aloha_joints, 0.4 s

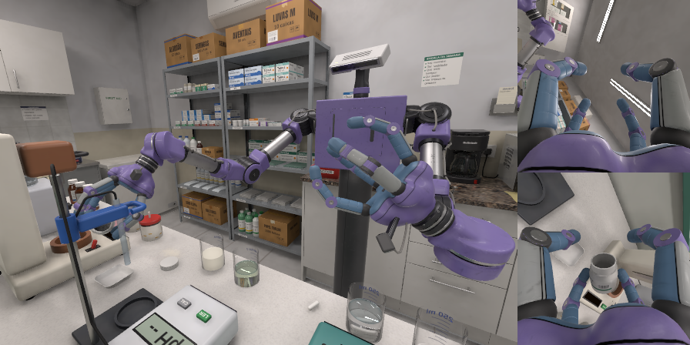R joints 50 23 65 40 -84 95, 874 -518 175, 70 -14 -70, 4 -97 23, 98, tips 0 -68 179, 68 0 179, 3 50 180, -49 -4 180. L joints 39 2 68 -83 91 -31, 712 56 380, 8 -81 57, 94 25 23, 91, tips 0 55 179, 55 0 179, -1 -56 179, -54 0 178. Camera 1162 152 446, -84 -50 -24, -50 86 -3
[0.683, 0.028, 1.192, -1.443, 1.581, -0.544, 0.46, 0.000, 0.055, 0.179, 0.055, 0.000, 0.179, -0.001, -0.056, 0.179, -0.054, 0.000, 0.178, 0.876, 0.402, 1.134, 0.702, -1.464, 1.665, 0.50, 0.000, -0.068, 0.179, 0.068, 0.000, 0.179, 0.003, 0.050, 0.180, -0.049, -0.004, 0.180]

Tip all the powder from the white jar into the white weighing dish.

[0.683, 0.028, 1.192, -1.443, 1.582, -0.544, 0.46, 0.000, 0.055, 0.179, 0.055, 0.000, 0.178, 0.000, -0.056, 0.179, -0.054, 0.000, 0.179, 0.850, 0.392, 1.113, 0.643, -1.494, 1.669, 0.43, 0.000, -0.068, 0.179, 0.068, 0.000, 0.179, 0.000, 0.043, 0.178, -0.043, 0.000, 0.178]
